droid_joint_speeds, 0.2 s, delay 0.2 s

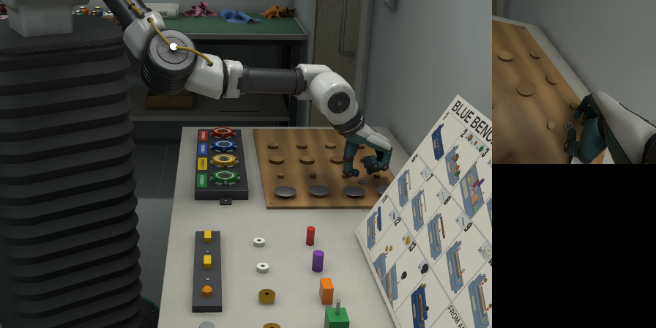R joints 12 45 66 51 -48 -13, 455 -586 14, -1 0 -100, 99 -13 -1, 10, tips 18 29 106, 18 65 108, 6 44 74, -10 41 66, -21 39 60. Torso joints 457. Base. Camera -411 -1452 551, 50 77 -39, 84 -54 2

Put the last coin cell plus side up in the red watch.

[0.03, -0.05, -0.10, 0.00, 0.05, -0.08, 0.89, 0.000, 0.000, 0.000, 0.000, 0.000, 0.000, 0.000, 0.000, 0.000, 0.000, 0.000, 0.000, 0.000, 0.000, 0.000, 0.000, 0.000, 0.000, 0.00]
